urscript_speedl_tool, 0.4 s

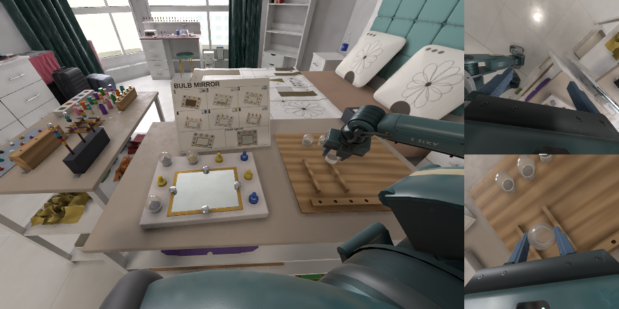R 358 413 458, 15 90 41, 92 2 -39, 48. L -413 241 28, 0 100 1, -50 -1 86, 110. Base. Head -26 42. Camera 1326, 0 67 74, 100 0 0

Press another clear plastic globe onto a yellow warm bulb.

speedl(in_tool([-0.108, -0.215, -0.045, 0.09, -0.02, -0.18]), a=5) # right
rq_move(176) # right
speedl(in_tool([0.000, 0.000, 0.000, 0.00, 0.00, 0.00]), a=5) # left
rq_move(0) # left
set_base([0.000, 0.000, 0.000])
set_head([0.00, 0.00])
